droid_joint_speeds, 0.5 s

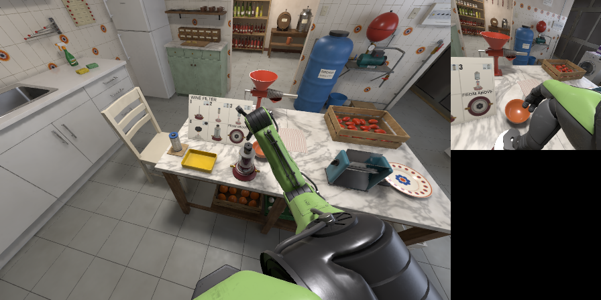R joints 23 31 113 -108 79, 539 -386 1093, 35 8 -93, 23 -97 0, 55, tips 15 12 124, 24 82 125, 6 82 125, -10 40 66. Torso joints 812. Base. Camera 121 -35 1566, 61 -30 -74, -44 -90 0

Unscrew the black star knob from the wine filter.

[-0.16, -0.06, -0.07, 0.28, -0.04, 0.57, 0.000, 0.014, -0.001, 0.000, -0.008, -0.001, 0.000, -0.009, -0.001, 0.000, 0.000, 0.000, 0.000, 0.000, 0.000, 0.000]
